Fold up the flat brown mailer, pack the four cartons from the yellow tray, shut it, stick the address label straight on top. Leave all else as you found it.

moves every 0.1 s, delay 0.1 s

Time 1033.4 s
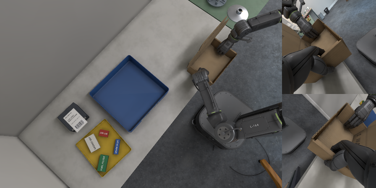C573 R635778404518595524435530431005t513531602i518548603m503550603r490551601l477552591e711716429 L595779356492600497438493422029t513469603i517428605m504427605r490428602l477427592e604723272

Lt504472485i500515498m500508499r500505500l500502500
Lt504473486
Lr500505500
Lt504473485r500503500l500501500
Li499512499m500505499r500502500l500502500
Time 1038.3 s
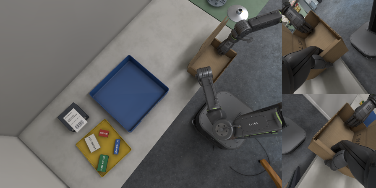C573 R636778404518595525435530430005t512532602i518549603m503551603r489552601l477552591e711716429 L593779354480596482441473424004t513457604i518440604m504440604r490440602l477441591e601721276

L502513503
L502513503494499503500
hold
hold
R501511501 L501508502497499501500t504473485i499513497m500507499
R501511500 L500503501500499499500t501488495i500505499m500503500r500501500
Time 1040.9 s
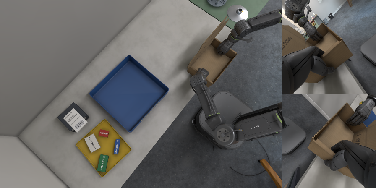C573 R635778404518595524435530430005t513532602i518548603m503551603r490551601l477552591e711716429 L595777356499600505438504422009t513472604i518450606m504449605r490449602l477450592e602720269

Li500501499m499505500r500499500
Lt501494498i499505498m500502499r500501500l500501500
Lt502481493i499512495m501504497r500503499
Lt504471486i499518492m501508495l500502500
Lt504471485i498519491m500509495r501505498
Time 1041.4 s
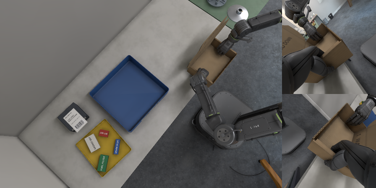C573 R635778404518595524435530430005t513532602i518548603m503551603r490551601l477552591e711716429 L595777356499600505438504422004t513469604i518453606m504451605r489451602l477450592e602720269

Ll500502499
Li501520491l501503499
Li498519491m501509496
Ll500501500
hold
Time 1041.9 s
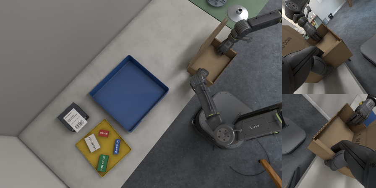C573 R635778404518595524435530430005t513532602i518548603m503551603r490551601l477552591e711716429 L595777356499600505438504422004t513469603i517453605m503452605r490451602l477451592e602720269

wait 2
R501507500
R500504500 L499499500
R499500499 L497499500
R495497498 L494498499
R485497494 L485498495
R474498490 L475498491
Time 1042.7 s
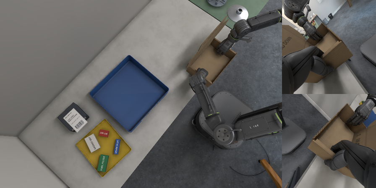C573 R634778404518595524435530430005t513533602i518550604m503552603r489552601l477552591e711716429 L594777356499600505438503422004t512469603i516453605m503452605r490451602l477450592e601720269

R466498487 L467498488
R463498486 L464499486
R462499486 L463499486
R462500486 L463499486
R461499486 L463499487t504471485m501507497l500502500
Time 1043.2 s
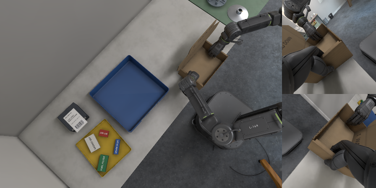C573 R620777399519595524435531430005t513533602i518550604m503552604r489552601l477552591e698717424 L579776351500600505438504422003t512469604i516453605m503452605r490451602l477450592e599717270

R463499487 L464499487
R468500489 L469500489500499501500
R475502491501499501500 L476502492
R486502494i499486494r500497500 L486501495l501503499
R494501497
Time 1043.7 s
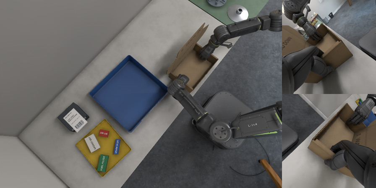C573 R606778394519595524435531430005t513533602i518550604m503552604r489552601l477552591e683716416 L565777346499600505438504422004t512469604i516453605m503452605r490451602l476451592e596715273

L499500500
Rt503525487r501496499
hold
hold
R501500500500500500500
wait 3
Rt501516493i498492497m500498499r500498499 Lt502482492i501512495m500504498r500502499l501501500
Rt500503499i500499500m500499500r500499500 Lt500497499i500502499m500501500r500501500l500501500
Rt500499500i500501500m500501500r500501500l500501500 Lt500501500i499499500m500499500r500499500l500499500
Rt500499500i501501500m500502500r500502500l500502500 Lt500501500i499498500m500498500r500498500l500498500
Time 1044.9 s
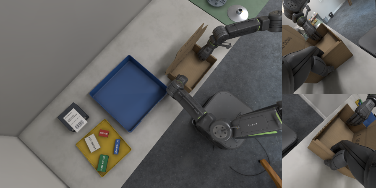C573 R605777393518595524436530430007t513532603i518550604m503552604r490551602l477552591e682716414 L564777346499600505438503421005t512470604i517453605m503452605r490451602l477451592e596715274

Rt500499500i501502500m500503500r500503500l500503500 Lt500501500i499498500m500497500r500497500
Rt500498500i501503500m500503500r500503500l500503500 Lt500502500i500498500m500497500r500497500l500497500
Rt500490501i500509501m500508501r500508500l500508500 Lt500507500i500492500m500493500r500493500l500492500
Rt500485501i500514501m500509501r500509500l500509500 Lt500513500i501487500m500489500r500491500l501491500
Rt500485501i498509501m500506501l500508500 Lt500516500i501484500m500487500r500487500l500486500
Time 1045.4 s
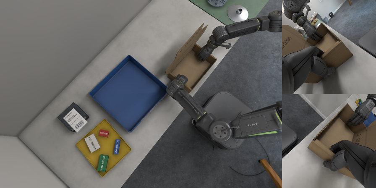C573 R605778393518595525436530430017t513526603i520555604m503557604r490556602l477557591e682716414 L564777346499600505438503421014t512474604i516448605m503447605r490447602l477446592e596715274

Rt499494500i498503500 Lt500513500i501487500m500487500r500489500l500486500
Li501492500r500491500
Ll500495499
hold
Rm500501500
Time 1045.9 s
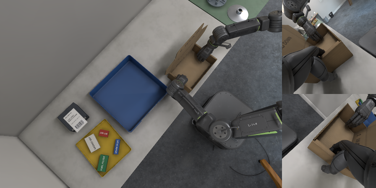C573 R605778393518595525436530430035t512515604i517563605m503563605r490563602l477565591e682716414 L564777346499600505438503421048t512491604i517431606m503431605r490431602l477429592e596715274

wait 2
R501495500 L501495500
R501487500 L501486500e494491496
R501475500499501501500e499487513 L501473499500499500500e491484490
R502462501497503503500e504483520 L501459497500495500500e490479482
R504453504494507506500e512484524 L500452495501490500500
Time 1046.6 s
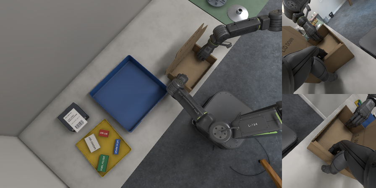C573 R604773393517595524435530430036t512515604i517563605m503564605r490563602l477565591e682713418 L564772346499600505439503421049t512492604i517430606m503430605r490430602l477428591e594711270

R509451512492511508500e524489526 L496453493503485502500
R515457524491514509500 L492461491505482504500
R523471539493516509500 L488473489507480506500e507490470
R530484551495517507500 L485483489508480507500
R533492558496518506500 L484489488509480508500
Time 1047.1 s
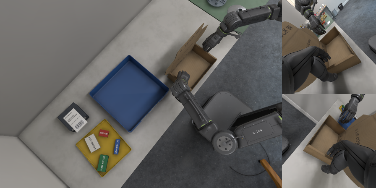C573 R608756400510599513423516439036t512515604i517563605m503564605r490563602l477565591e692710427 L561756343493599509456505410049t512492604i517430606m503430605r490430602l477428591e594704259

R535494560497518506500 L483491488510480509500
R534495560497519506500 L483491488510480509500
R535495560497519506500 L483491488510480509500
R534495560497518505500 L483491488509479509500
R534495560497518505500 L483491489509479509500
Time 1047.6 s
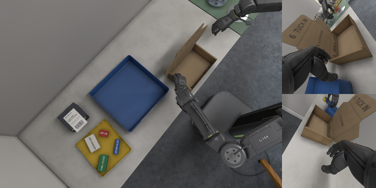C573 R621754424503600506408505461036t512515604i517563605m503564605r490563602l477565591e715708435 L553752338477596518483514402049t512492604i517430606m503430605r490430602l477428591e598700248

R534495559497518506500 L483491489509479509500
R535495559497519506500 L484491489509480509500
R534495559498518506500 L484491489509481509500
R532495556498517505500 L485491491509482509500
R528496548498515504500 L487493492508484507500
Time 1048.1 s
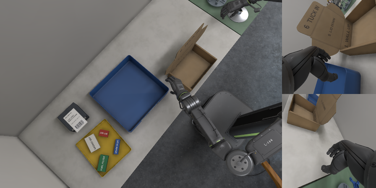C573 R635751450496600501401496487036t512515604i517563605m503564605r490563602l477565591e732703437 L545748334460589520510527404049t512492604i517430606m503430605r490430602l477428591e602697241

R521497536498512503500 L489494493506487506500
R513498520 L493497494504491504500
hold
hold
L501499499500500500500
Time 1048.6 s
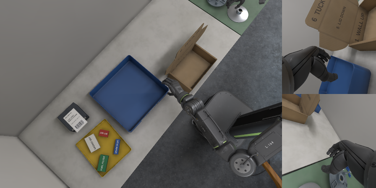C573 R643750464491600499400491502036t512515604i517563605m503564605r490563602l477565591e738700438 L540746331449584520524536410049t512492604i517430606m503430605r490430602l477428591e609706241

hold
hold
hold
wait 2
R502499499 L502498499
R503498499 L503498498
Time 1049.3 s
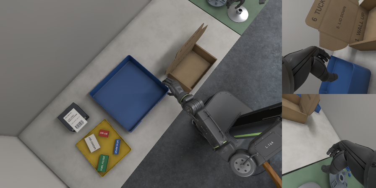C573 R643750464492600500400492502036t512515604i517563605m503564605r490563602l477565591e738700438 L540746331450584520524536410049t512492604i517430606m503430605r490430602l477428591e609706241

L503498498
hold
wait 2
L501499500
R501495500e499497499 L501494500e500497501
R501486500e499489499 L501486500e500489501
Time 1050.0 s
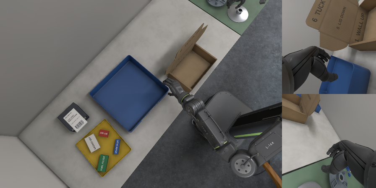C573 R643750464492600500400492502036t512515604i517563605m503564605r490563602l477565591e739700438 L541745331450584520524536410049t512492604i517430606m503430605r490430602l477428591e610706240

R501477499e499480500 L501476499e500480501
R501470499e500474500 L501470499e499474500
R501468499e500472501 L501468499e499472500
R501470500e499473500 L501471499e499473500
R500478500e498476499 L501478499e500476502
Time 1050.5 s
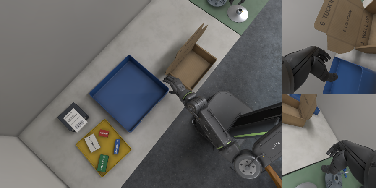C573 R643740464492600500400492502036t512515604i517563605m503564605r490563602l477565591e739692438 L541735331450584520524536410049t512492604i517430606m503430605r490430602l477428591e610698240

R500488500e498485499 Le501484502
hold
R501499499
L501498500
hold
hold
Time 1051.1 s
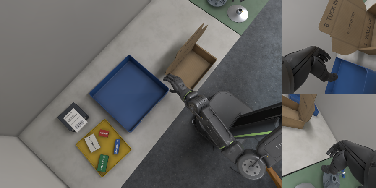C573 R643736464492600500400492502036t512515604i517563605m503564605r490563602l477565591e738685437 L541731331450584520524536410049t512492604i517430606m503430605r490430602l477428591e610692240

hold
B500503499
B500509495
B500519491
R499498497 B501529486
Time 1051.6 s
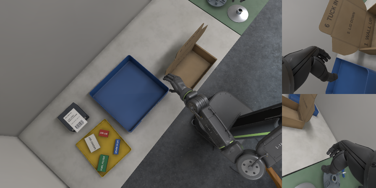C573 R644736463491600499400491503036t512515604i517563605m503564605r490563602l477565591e738685436 L540730331450584520523536409049t512492604i517430606m503430605r490430602l477428591e608692240

R498497496501500500500 B501538482
B502546478
B502552475
B502558472
B502562470
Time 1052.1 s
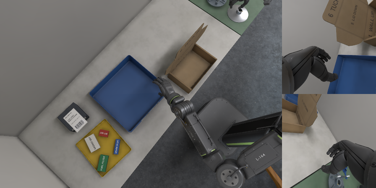C573 R639735450491600501401491511036t512515604i517563605m503564605r490563602l477565591e732685418 L525731326451584524516536408049t512492604i517430606m503430605r490430602l477428591e589691231

B503565469
B503566468
B503566468
R500500499 B503565469
B503562470
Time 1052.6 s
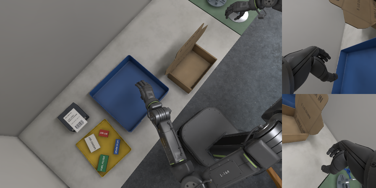C573 R630735432492600502403491522036t512515604i517563605m503564605r490563602l477565591e720685390 L504731321455584530506536407049t512492604i517430606m503430605r490430602l477428591e557692220

B502557472
B502551475
B502544479
B501536483
B500526487
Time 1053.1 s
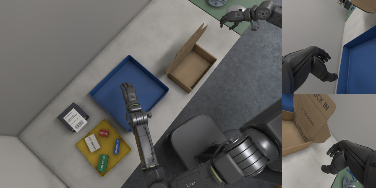C573 R622735418492600503405492531036t512515604i517563605m503564605r490563602l477565591e707685367 L486731320458584534497536407049t512492604i517430606m503430605r490430602l477428591e528692214

B500517492
hold
hold
hold
L500498488499495499500 B500501500
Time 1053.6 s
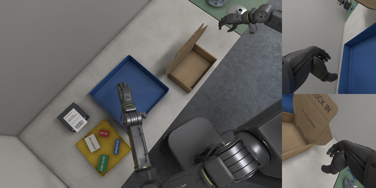C573 R621736415492600503406491533036t512515604i517563605m503564605r490563602l477565591e703685361 L482730320458584534495536407049t512492604i517430606m503430605r490430602l477428591e520692212

L496499474498491497500
L492499458497485494500
L491499449496481493500
L491497444495479493500
L492497443495478493500
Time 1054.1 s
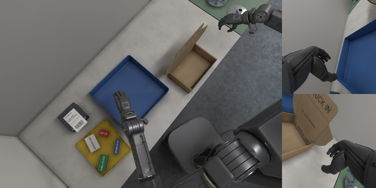C573 R620735415492600503406491532036t512515604i517563605m503564605r490563602l477565591e703685361 L480730306459588524514532406049t512492604i517430606m503430605r490430602l477428591e525692205

L491497443495477493500
L490498442495477493500
L489499441494477492500
L489499441494477492500
L490498442495477492500
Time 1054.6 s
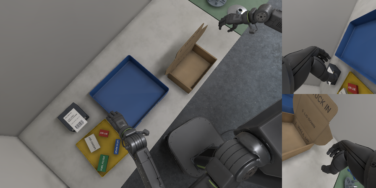C573 R620736415492600503406491533036t512515604i517563605m503564605r490563602l477565591e703685361 L476730281464593505546522414049t512492604i517430606m503430605r490430602l477428591e537694194

L490498442495477493500
L490498442495478493500
L490498442494478492500
L490499441494478492500
L490499442494478492500
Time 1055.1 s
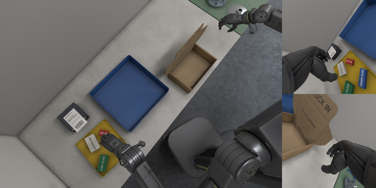C573 R620736415492600503406491533036t512515604i517563605m503564605r490563602l477565591e703685361 L472729256476596489573510433049t512492604i517430606m503430605r490430602l477428591e546694189

L491499449495480493500
L493499459496484495500
L496499474498489497500
hold
hold
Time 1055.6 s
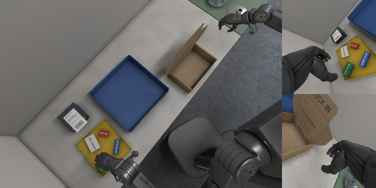C573 R620736415492600503406491533036t512515604i517563605m503564605r490563602l477565591e703685361 L469729238488597479588501452049t512492604i517430606m503430605r490430602l477428591e550693186

hold
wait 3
L500500500
hold
hold
hold
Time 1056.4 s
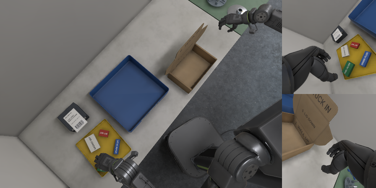C573 R620736415492600503406491533036t512515604i517563605m503564605r490563602l477565591e703685361 L468729238488597479588500453049t512492604i517430606m503430605r490430602l477428591e550693186

hold
L496510498500497500500t500504501i500495500m500495500r500495500l500498501
L491523496501493499500
L484539494502488499500t500503500
L479549493503485499500l500498499
L476554493504483499500
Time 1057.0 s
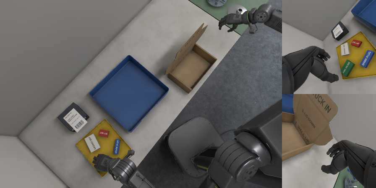C573 R620736415492600503406491533036t512515604i517563605m503564605r490563602l477565591e703685361 L465738237491597479592500461057t512495605i517426606m503426605r490426602l477426592e549696189

L476555493504483499500
L480548493503484500500
L485539494502487500500
L491524496
hold
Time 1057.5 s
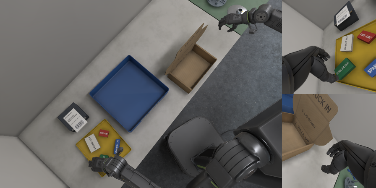C573 R620736415492600503406491533036t512515604i517563605m503564605r490563602l477565591e703685361 L456758234497598482598500482057t512496604i517425606m503425605r490426602l478427592e545705200

hold
hold
hold
L501509500
L501519500
L501530500
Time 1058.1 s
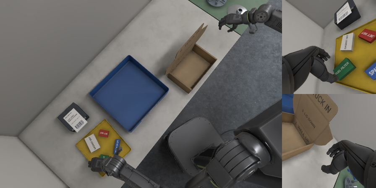C573 R620736415492600503406491533036t512515604i517563605m503564605r490563602l477565591e703685361 L455760234497598482599500484057t512496604i517425606m503425605r490426602l478427592e545706202

L501533499
L502532499
L501527499
L501523499
L501519499
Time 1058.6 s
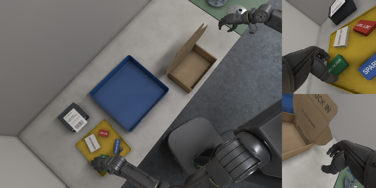C573 R620736415492600503406491533036t512515604i517563605m503564605r490563602l477565591e703685361 L455773234497598482599500484057t512496604i517425606m503425605r490426602l478427592e545710206

L501513500
hold
hold
L501499499
hold
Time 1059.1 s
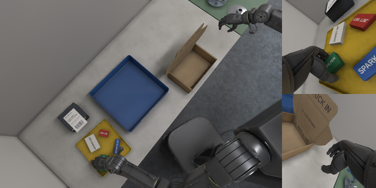C573 R620736415492600503406491533036t512515604i517563605m503564605r490563602l477565591e703685361 L455779234497598482599500484057t512496604i517425606m503425605r490426602l478427592e545712209

hold
Lt500494500i500504500m500506500r500506500l499503500
Lt500488500i500510500m500511500r500511500l499509500
Lt500488500i500511500m500512500r500512500
Lt500496500i500506500m500505500r500505500l500505498
Lt500499500i500501500m500500499r499500500l500499499
Lt500496499i500501499m500500499r499500500l500501500
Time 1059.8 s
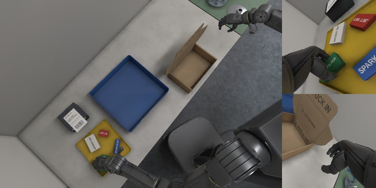C573 R620736415492600503406491533036t512515604i517563605m503564605r490563602l477565591e703685361 L455779234497598482599500484041t512489605i517434606m503435606r490436602l477436592e545711209

Lt500495499
Lt500494500r500501500l500503500
L501493499t500495500m500502500r501501500
L501481499i500502500
L501470499e499490486
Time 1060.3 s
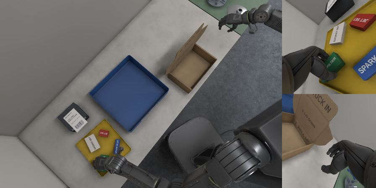C573 R620736415492600503406491533036t512515604i517563605m503564605r490563602l477565591e703685361 L455778234497598482599500484041t513488605i517434605m503434605r489435602l477438592e545711209

L500464500e498488484
L501470500
L501481500
hold
hold
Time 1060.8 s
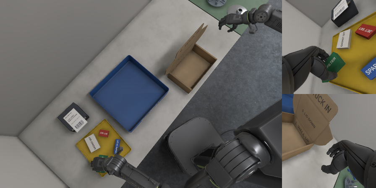C573 R620736415492600503406491533036t512515604i517563605m503564605r490563602l477565591e703685361 L456766234497598482599500484041t513488605i517434605m503434605r490435602l477438592e545708203

hold
L507488505500504500500
L514477512500508500500
L524465521500514500500
L533461529500518500500
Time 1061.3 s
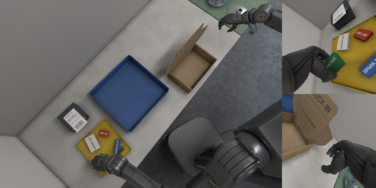C573 R620736415492600503406491533036t512515604i517563605m503564605r490563602l477565591e703685361 L458762237496598482598500478041t513488605i517434605m503434605r490435602l477438592e546707201

L541468537500521500500
L546478543501522499500
L549490547501522499500
L551496548501522499500
L552500548500522499500e504500498
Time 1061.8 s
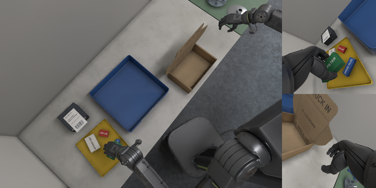C573 R620736415492600503406491533036t512515604i517563605m503564605r490563602l477565591e703685361 L475751254491598484587500450041t513488605i517434605m503434605r490435602l477438592e550703194

L552500548500521499500e501501500
L551500548501521499500
L551500548501521499500
L551500549501522500500
L551500549501522500500t499495499
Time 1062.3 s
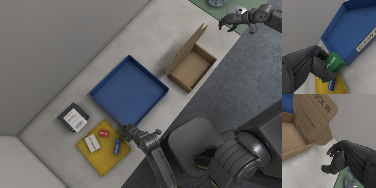C573 R620736415492600503406491533036t512515604i517563605m503564605r490563602l477565591e703685361 L496751274487598488568500426041t513488605i517434605m503434605r490435602l477438592e551704195

L551500549501521500500
L551500548500521499500
L551499548500521499500
L550499548500522499500
L549500549501522499500
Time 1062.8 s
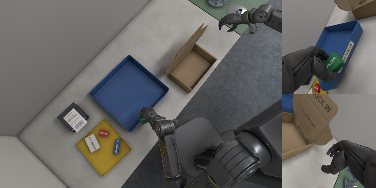C573 R620736415492600503406491533036t512515604i517563605m503564605r490563602l477565591e703685361 L517751295484598492542499409041t512488604i517434605m503434605r490435602l477438592e549709203

L548500550501522499500
L547500552501522499500
L545500554501521500500
L543500555501521500500
L542500556501522500500
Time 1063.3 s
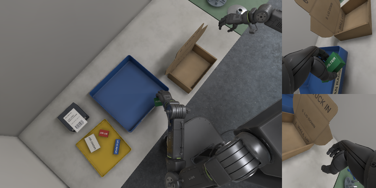C573 R620736415492600503406491533036t512515604i517563605m503564605r490563602l477565591e703685361 L537751317482598497513499401041t512488604i517434605m503434605r490435602l477438592e546717219

L541500557500522499500
L541500557500522499500
L541500556500521499500
L541500556501522500500
L541500556501522500500
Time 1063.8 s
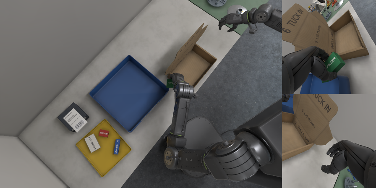C573 R620736415492600503406491533036t512515604i517563605m503564605r490563602l477565591e703685361 L554752341483598502482499402041t512488604i517434605m503434605r490435602l477438592e546722243

L540499556501522500500
L540499557501521499500
L540499557501521499500e504482563
L540500556501521500500e506478564
L538503553501520500500
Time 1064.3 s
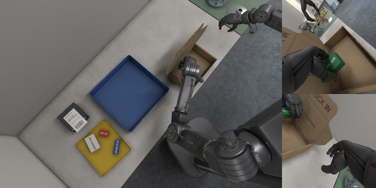C573 R620736415492600503406491533036t512515604i517563605m503564605r490563602l477565591e703685361 L571752366485599507452499412041t512488604i517434605m503434605r490435602l477438592e549720269

L530515542501516500500
L520528529501511500500
L510540514501506500500
L504545505
L500544500
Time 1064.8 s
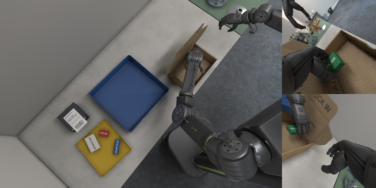C573 R620736415492600503406491533036t512515604i517563605m503564605r490563602l477565591e703685361 L581762381486599510437499423041t512488604i517434605m503434605r490435602l477438592e554713287

L499540499
L499533499e508497508
L500526498e504494509
L499516498e500495507
hold
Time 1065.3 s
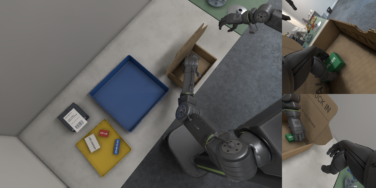C573 R620736415492600503406491533036t512515604i517563605m503564605r490563602l477565591e703685361 L581778381486598511436499423041t512488604i517434605m503434605r490435602l477438592e558713289

hold
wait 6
Lt500498500i500501500m500501500
Lt500501500i500501500m500501500r500501500
Li500499500m500499500r500499500l500499500
Lt500501500i500498500m500498500r500498500l500498500
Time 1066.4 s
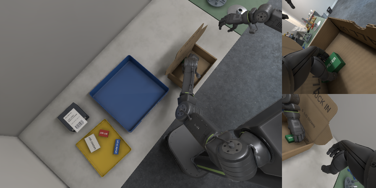C573 R620736415492600503406491533036t512515604i517563605m503564605r490563602l477565591e703685361 L581779381486598511436500423043t512489604i517434605m503434605r490435602l477438592e558712290

Lt500502500i500497500m500497500r500497500l500497500
L500499498t500503500i500497500m500497500r500496500l500496500
Lt500506500i500495500m500494500r500493500l500489500
Lt500504500l500491500
hold
Ll500498499
